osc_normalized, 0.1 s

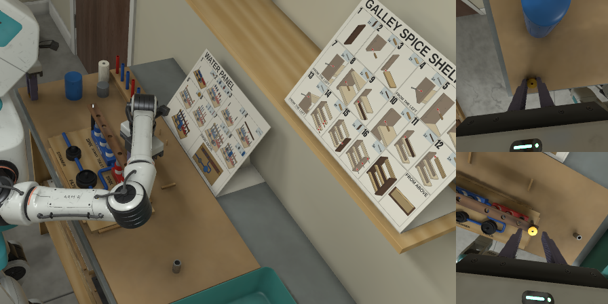R 433 -162 188, 0 -1 -100, 27 -96 1, 53. L 302 460 30, 0 0 -100, 1 -100 0, 25. Base. Camera -77 -1211 1452, 44 57 -69, 87 -48 15

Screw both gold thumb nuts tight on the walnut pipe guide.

[0.000, 0.000, 0.000, 0.000, 0.000, 0.000, 0.17, 0.003, -0.003, 0.038, 0.000, 0.000, 0.000, 1.00, 0.000, 0.000, 0.000]
